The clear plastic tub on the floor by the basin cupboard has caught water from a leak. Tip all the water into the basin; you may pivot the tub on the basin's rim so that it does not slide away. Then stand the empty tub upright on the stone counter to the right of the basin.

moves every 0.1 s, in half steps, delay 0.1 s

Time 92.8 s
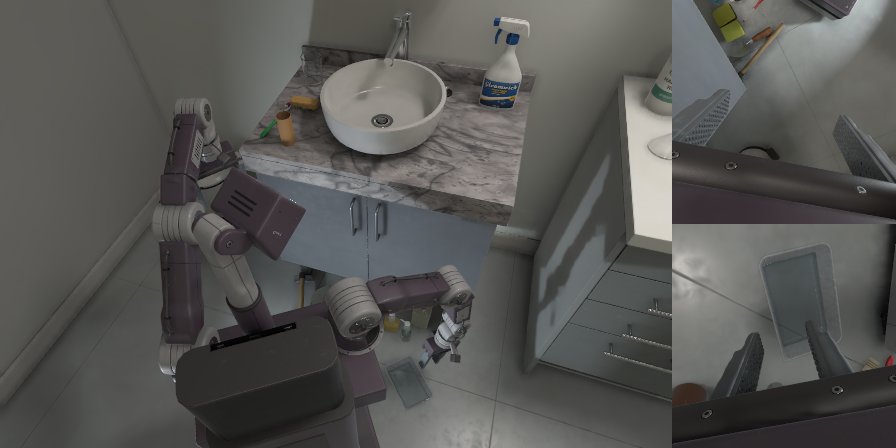C551 R554873395476596490411474462046e555747396 L409707450500600500413500451110e405667392

R497538500e500540500 L499540498e500542500
R500538500e501540502 L499540498e501542502
R500538500e500540500 L499538498e501544502
R500534500e503536500 L499534498e501546504
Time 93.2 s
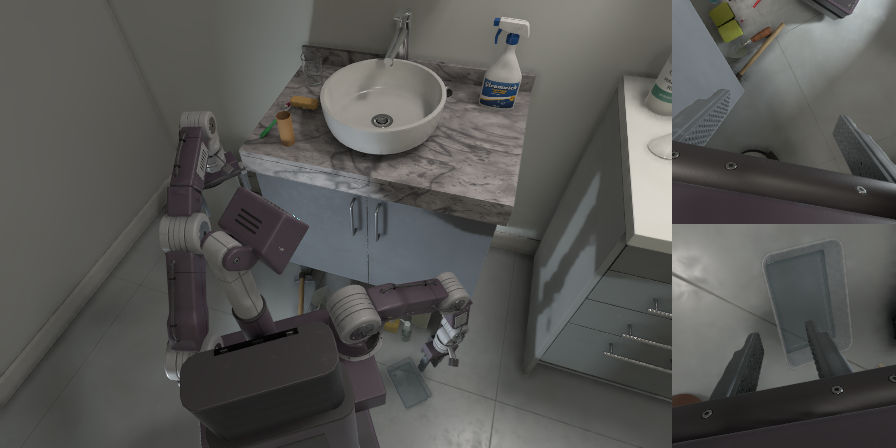C551 R554882395476596490411474462046e555756396 L409716450500600500413500451110e405676393

R500526500e504526502 L499526498e502548512
R500514500e503516500 L499516498e502532509
R500504500 Le501512502
hold
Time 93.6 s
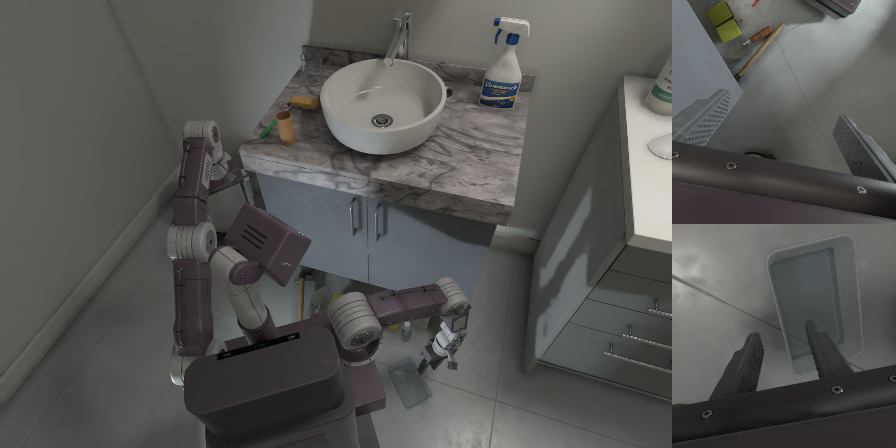C551 R554887395476596490411474462046e556759396 L410721450500600500413500451110e405683394

hold
R497506500
R496516498
R492536496
